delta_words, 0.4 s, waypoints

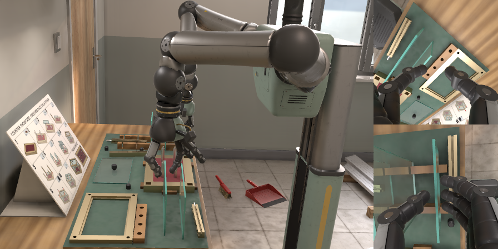R 0 556 1620, -10 93 35, 99 7 9, 15, tips 0 -17 145, 23 15 146, 0 15 146, -23 15 146. L -32 437 936, 0 100 1, -79 0 -62, 26, tips 0 23 145, 23 -102 129, 0 -21 146, -23 -99 132. Base. Camera 656, 2 32 95, 100 -5 0

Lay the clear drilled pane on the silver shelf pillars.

R down 30 near 1 tipnear 1 close 1t500500500i500500500m500500500r500500500 L right 0t500500500i500500500m500499500r500496496 B500500500
